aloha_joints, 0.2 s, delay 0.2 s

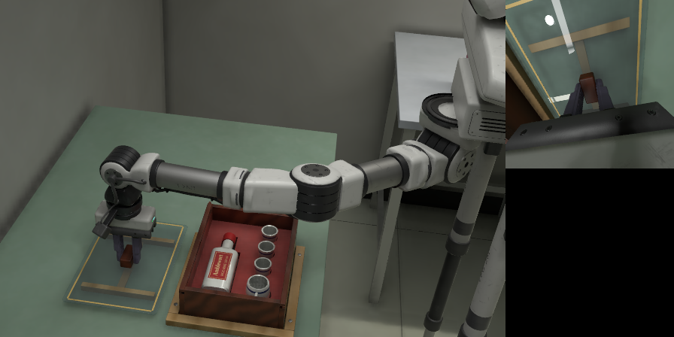R joints -49 97 97 57 80 88 82, 861 235 32, 0 0 -100, 100 0 0, 24. Torso joints 564. Base. Camera 494 1234 993, 10 -81 -57, -99 -15 5
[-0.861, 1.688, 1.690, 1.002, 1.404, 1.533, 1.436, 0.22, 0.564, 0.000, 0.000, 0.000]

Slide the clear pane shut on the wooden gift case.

[-0.876, 1.771, 1.643, 1.042, 1.358, 1.609, 1.404, 0.13, 0.565, 0.000, 0.000, 0.000]
